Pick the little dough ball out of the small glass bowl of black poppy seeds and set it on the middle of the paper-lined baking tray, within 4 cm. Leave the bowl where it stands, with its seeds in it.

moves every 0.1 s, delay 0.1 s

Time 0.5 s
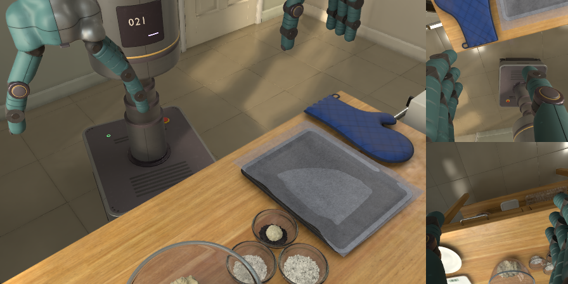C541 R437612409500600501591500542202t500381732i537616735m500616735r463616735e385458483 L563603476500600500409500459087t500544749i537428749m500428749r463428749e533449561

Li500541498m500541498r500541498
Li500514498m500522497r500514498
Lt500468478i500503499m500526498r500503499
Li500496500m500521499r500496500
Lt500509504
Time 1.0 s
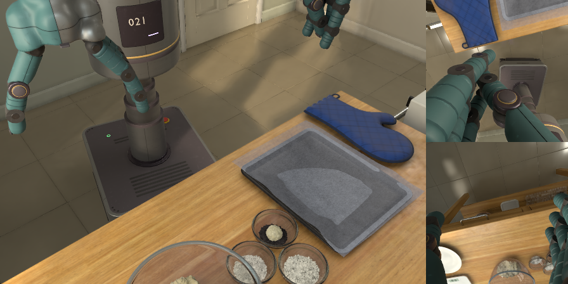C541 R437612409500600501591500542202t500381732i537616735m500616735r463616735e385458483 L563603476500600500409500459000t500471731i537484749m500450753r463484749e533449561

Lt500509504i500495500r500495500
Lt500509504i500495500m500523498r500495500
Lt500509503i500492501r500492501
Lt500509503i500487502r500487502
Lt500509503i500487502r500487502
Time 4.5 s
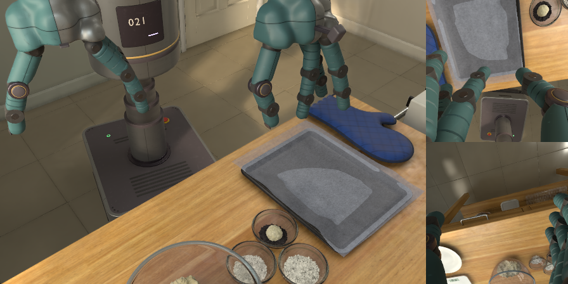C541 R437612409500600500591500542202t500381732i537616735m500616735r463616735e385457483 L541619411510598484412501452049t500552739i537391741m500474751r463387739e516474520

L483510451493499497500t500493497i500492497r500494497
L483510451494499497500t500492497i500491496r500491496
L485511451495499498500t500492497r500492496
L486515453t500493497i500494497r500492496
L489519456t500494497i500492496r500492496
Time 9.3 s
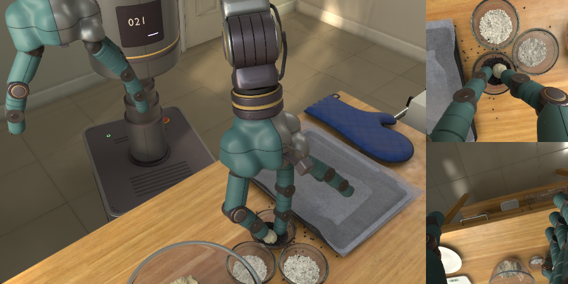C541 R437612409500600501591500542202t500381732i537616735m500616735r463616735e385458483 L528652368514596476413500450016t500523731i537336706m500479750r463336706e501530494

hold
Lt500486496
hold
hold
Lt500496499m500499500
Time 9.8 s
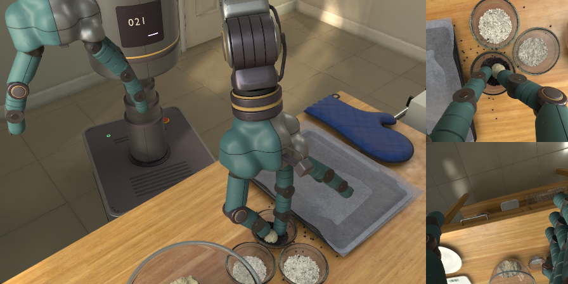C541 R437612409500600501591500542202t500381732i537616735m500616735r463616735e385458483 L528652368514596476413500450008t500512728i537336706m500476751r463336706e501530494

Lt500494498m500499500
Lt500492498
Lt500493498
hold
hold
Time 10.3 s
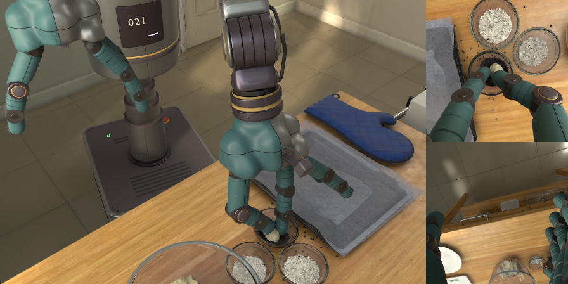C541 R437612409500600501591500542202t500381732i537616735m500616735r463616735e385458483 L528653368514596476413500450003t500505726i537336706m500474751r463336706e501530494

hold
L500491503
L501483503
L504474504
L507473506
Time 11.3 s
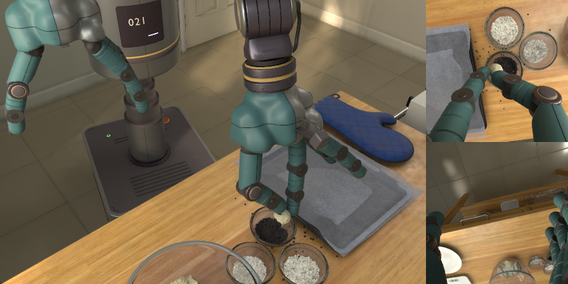C541 R437612409500600501591500542202t500381732i537616735m500616735r463616735e385458483 L533641371514596476413500450002t500504726i537336706m500474751r463336706e504518496

hold
hold
hold
hold
hold
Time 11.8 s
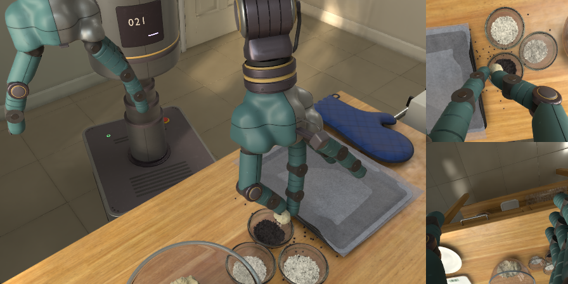C541 R437612409500600501591500542202t500381732i537616735m500616735r463616735e385458483 L533641371514596476413500450002t500504726i537336706m500474751r463336706e504518496

L509498513e511497503
L519498524
L529497534
R501498502 L532498539
L535502541
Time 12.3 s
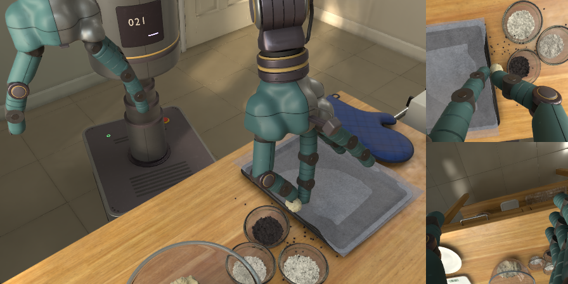C541 R437612409500600501591500542202t500381732i537616735m500616735r463616735e385458483 L541641380514596475413500450002t500504726i537336706m500474751r463336706e510509500

L534506541
L534509541
R500498502 L533509540
L530512536
L525515530
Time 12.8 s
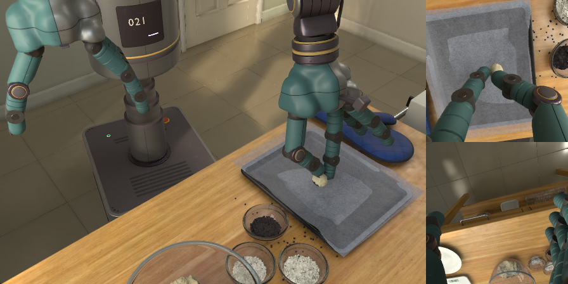C541 R437612409500600501591499542202t500381732i537616735m500616735r463616735e385458483 L559646401514596475413500450002t500504726i537336706m500474751r463336706e522496510

R500498501 L515517519
L506515508501500500500
L500509502e504515496
hold
L499500501
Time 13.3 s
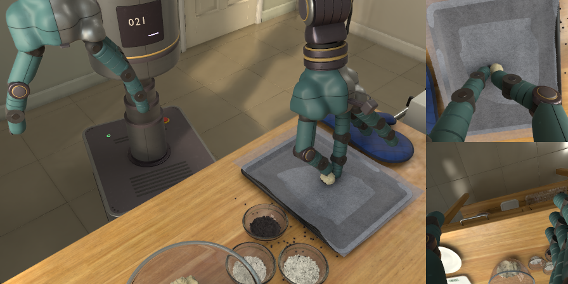C541 R437612409500600501591500542202t500381732i537616735m500616735r463616735e385458483 L565653407514596476413500450001t500504726i537336706m500474751r463336706e528498512

R500498501
hold
hold
Lt500514504
hold
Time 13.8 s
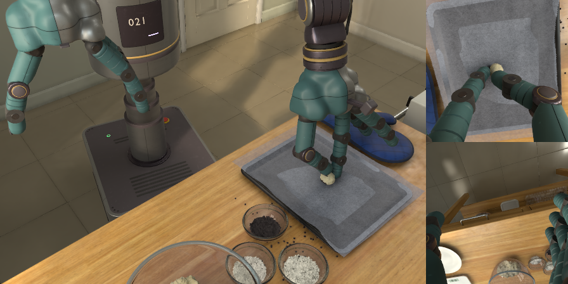C541 R437612409500600501591500542202t500381732i537616735m500616735r463616735e385458483 L565653407514596476413500450002t500504726i537336706m500474751r463336706e528498512

Lt500514504
Lt500514503
Lt500513503
Lt500509502
hold
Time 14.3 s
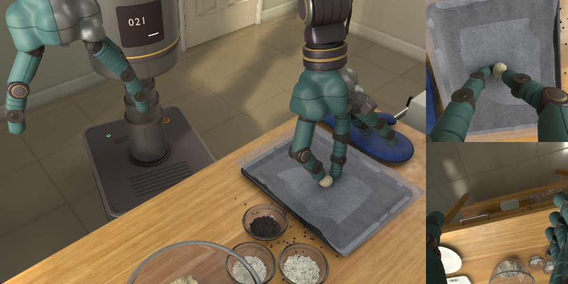C541 R437612409500600501591500542202t500381732i537616735m500616735r463616735e385458483 L565653407514596476413500450024t500527732i537336706m500474751r463336706e528498512

hold
hold
hold
L500493504
L500484507
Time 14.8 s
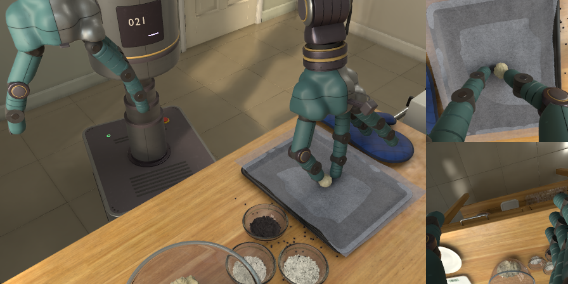C541 R437612409500600501591500542202t500381732i537616735m500616735r463616735e385458483 L565653407514596476413500450025t500528732i537336706m500474751r463336706e528497512

L499474509
L497468509
L496468509
L497471508
L498477507
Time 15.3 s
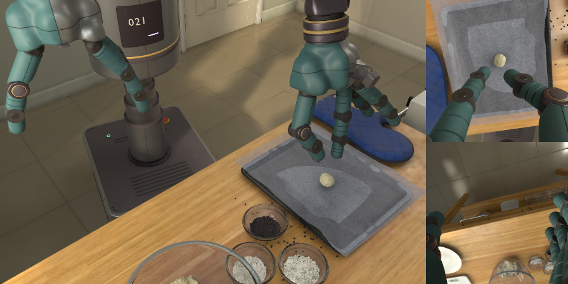C541 R437612409500600501591500542202t500381732i537616735m500616735r463616735e385458483 L564640411514596475413500450025t500528732i537336706m500474751r463336706e527487517

L498483505
L499491504
hold
hold
hold
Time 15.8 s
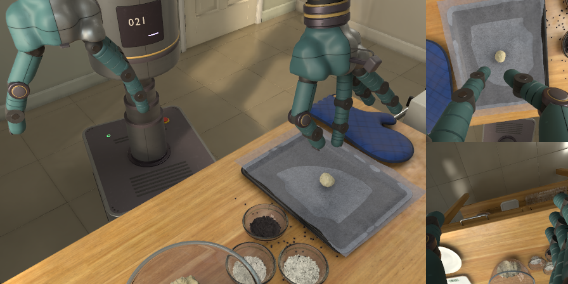C541 R437612409500600501591500542202t500381732i537616735m500616735r463616735e385458483 L563634413514596476413500450025t500528732i537336706m500474751r463336706e526482520

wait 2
L499497501
L499497500
hold
L500499501
hold
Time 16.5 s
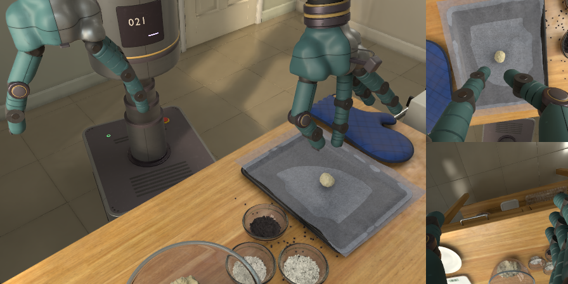C541 R437612409500600501591500542202t500381732i537616735m500616735r463616735e385458483 L563634412514596476413500450025t500528732i537336706m500474751r463336706e526482520

hold
hold
hold
hold
hold
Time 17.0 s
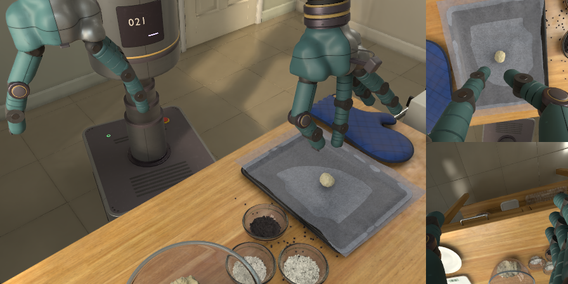C541 R437612409500600501591500542202t500381732i537616735m500616735r463616735e385458483 L563634412514596476413500450025t500528732i537336706m500474751r463336706e526482520

hold
hold
hold
hold
hold
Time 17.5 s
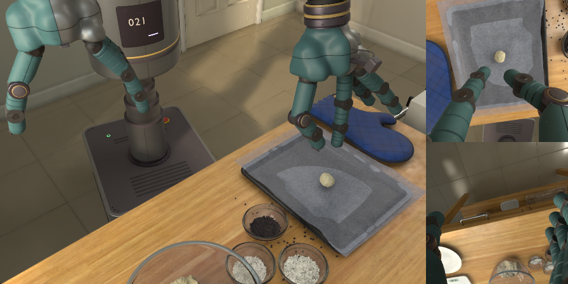C541 R437612409500600501591500542202t500381732i537616735m500616735r463616735e385458483 L563634412514596476413500450025t500528732i537336706m500474751r463336706e526482520

done
